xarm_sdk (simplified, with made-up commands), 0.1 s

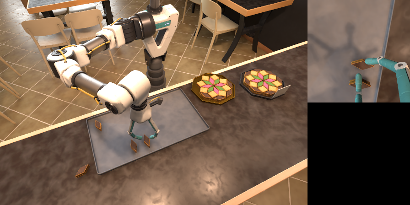R 578 -332 50, 2 4 -100, 89 -45 0, 112, tips 0 -138 177, 21 12 200, -22 12 200. Base. Camera 950 -452 721, -59 26 -77, 44 90 -4
arm.set_servo_cartesian([578.2, -332.0, 50.1, -179.9, -2.8, 63.3])
arm.set_gripper_position(544)
arm.move_thumb(0.0, -137.8, 177.3)
arm.move_index(21.1, 12.2, 199.8)
arm.move_middle(-21.6, 12.3, 199.6)
base.move(0.0, 0.0, 0.0)

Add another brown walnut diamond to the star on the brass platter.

arm.set_servo_cartesian([578.4, -331.8, 45.9, -179.9, -2.8, 63.3])
arm.set_gripper_position(543)
arm.move_thumb(0.0, -137.0, 177.7)
arm.move_index(21.3, 12.2, 199.7)
arm.move_middle(-21.4, 11.9, 199.6)
base.move(0.1, 0.0, 0.0)
